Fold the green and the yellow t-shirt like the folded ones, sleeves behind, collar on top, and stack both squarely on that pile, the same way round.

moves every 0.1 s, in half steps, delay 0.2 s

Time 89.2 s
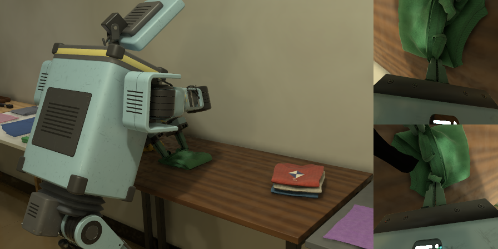C515 R473657684554583487560450438004e506590653 L492657708538586467435550557003e395604737

R491500513502500504500e496518498 L489500509504500504500
R489502511504500504511e494518499 L487500509504500504514
R489500511504498504500e496514498 L487500509502500504500
R489498511505498506503e498512498 L487500509502500504500
R491496509509498511500e514496497 L489498507509500511500
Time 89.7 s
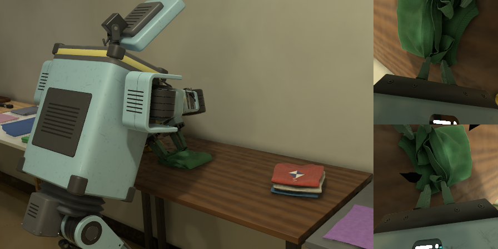C515 R470657687556582486559449438030e502594654 L489657710539586466436552556031e391604738

R493490509516498519503e532472495 L492490505516500519506
R495480507518496522500e543458492 L494478503520500524500
R494474505518496524504e547454489 L492470505522500524503
R494468505518496524500e547464485 L492464505520500524500
R496462504518496522500 L492462503518500522500
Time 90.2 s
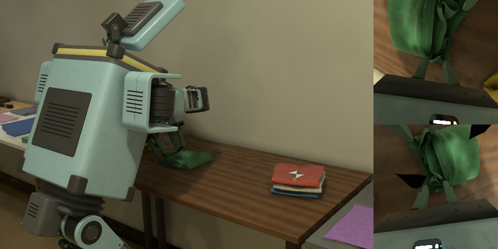C515 R468655690545589497567464435036e508590653 L486655712528593476430537561037e395599739

R498474502511498515500 L496474502513500515500
R500490500505498506500
hold
hold
hold
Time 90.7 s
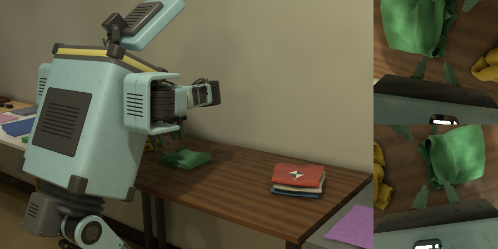C515 R467648690530595510573483433040e517584649 L485648713513599489426517565040e403591739

hold
hold
R502514498498500504507 L500514498496500504506
R505528493495502509514 L500528496495502509511
R509532493495502511500 L502536496495502511500
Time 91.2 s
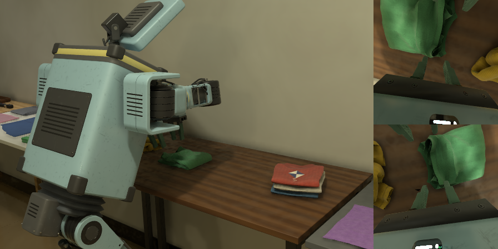C515 R467648690531595510573483434040e517584649 L485648713513599489426517565040e403591739

R507530493495500511508 L502532498495500511505
R504526496495500511500 L500530498495500511500
R502526498495500511500 L498526500497500510500
R500524498 L500524500497502506500
R500522500 L500522500
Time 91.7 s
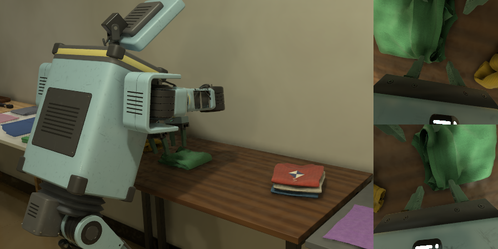C515 R469655689522597505574487434062e521590646 L485656712504599484425514565056e408595737

R500520500 L500520500500500500500
R500520500 L500518500
R500518500 L500516500
R500516500 L500514500
R500510500 L500510500
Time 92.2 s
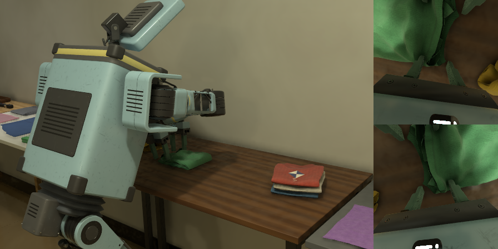C515 R469661689520598504574488434062e521594645 L485662712501598483425512565056e409597735

hold
hold
hold
R504508498498500500492e500496502 L502504498500500500493
R506508495496500498485 L504504498498500498486
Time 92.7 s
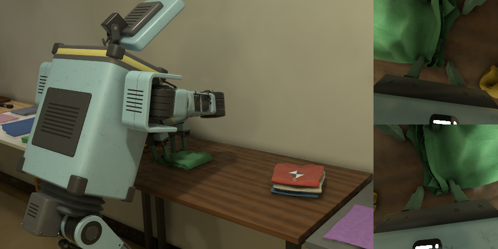C515 R469663689520598505574488434062e521595645 L485663712501599483425512565056e409598735

R507508493 L506502495
R509506493498500496490 L506502495498498498490
R511506491495500494500 L506502495498500498490
R511506493496500496490 L504504498498500498493
R511506493498502496500 L504504498
